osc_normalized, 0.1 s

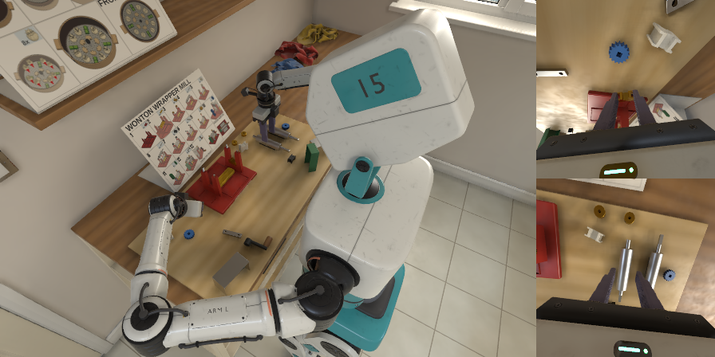R 514 -353 934, 0 -9 -100, -1 -100 9, 47. L 551 81 916, 24 -52 -82, 90 43 0, 34. Base. Camera 32 453 1773, 33 -55 -77, -86 -52 0

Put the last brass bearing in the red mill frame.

[0.000, 0.000, 0.000, 0.000, 0.000, 0.000, 0.27, -0.092, 0.032, 0.020, 0.186, 0.091, -0.001, 0.60, 0.000, 0.000, 0.000]
